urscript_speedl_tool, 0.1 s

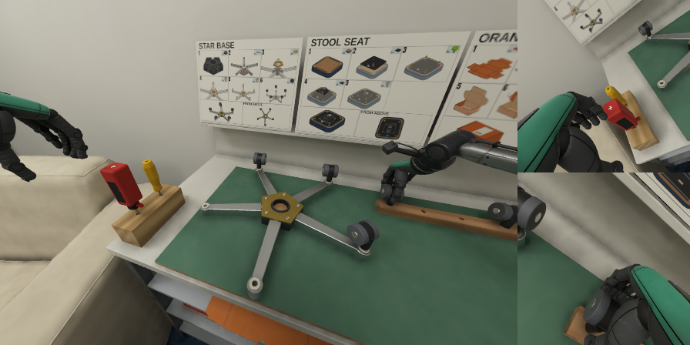R 427 358 439, -5 100 -7, 31 8 95, 64, tips 15 7 124, 21 86 126, 4 86 126, -12 87 121, -28 89 109. L -364 150 269, 0 100 -1, -20 -1 -98, 62, tips 15 -8 124, 21 -85 126, 4 -85 125, -12 -86 122, -27 -88 109. Base. Head 0 20. Camera 433, 0 54 84, 100 0 0

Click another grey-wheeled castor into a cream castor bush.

speedl(in_tool([0.000, 0.000, 0.000, 0.00, 0.00, 0.00]), a=5) # right
rq_move(93) # right
set_thumb([0.000, 0.037, -0.003]) # right
set_index([0.000, -0.024, 0.000]) # right
set_middle([0.000, -0.037, 0.000]) # right
set_ring([0.001, -0.034, 0.002]) # right
set_little([-0.004, -0.020, 0.001]) # right
speedl(in_tool([0.000, 0.000, 0.000, 0.00, 0.00, 0.00]), a=5) # left
rq_move(91) # left
set_thumb([0.000, 0.000, 0.000]) # left
set_index([0.000, 0.000, 0.000]) # left
set_middle([0.000, 0.000, 0.000]) # left
set_ring([0.000, 0.000, 0.000]) # left
set_little([0.000, 0.000, 0.000]) # left
set_base([0.000, 0.000, 0.00])
set_head([0.00, 0.00])
